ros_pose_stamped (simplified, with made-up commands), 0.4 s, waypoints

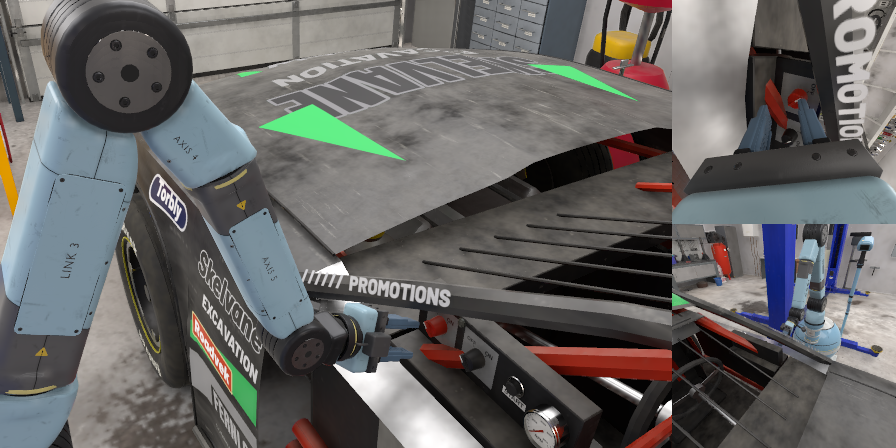R 726 -29 959, 91 -1 -42, 41 30 86, 39. Camera 213 -590 1626, 47 71 -52, 84 -54 2
pose: {position: {x: 0.7257, y: -0.0286, z: 0.9590}, orientation: {x: 0.502, y: 0.677, z: 0.314, w: 0.437}}
gripper: {position: 0.0392}

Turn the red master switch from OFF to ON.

pose: {position: {x: 0.7770, y: -0.0303, z: 0.9545}, orientation: {x: 0.436, y: 0.557, z: 0.426, w: 0.564}}
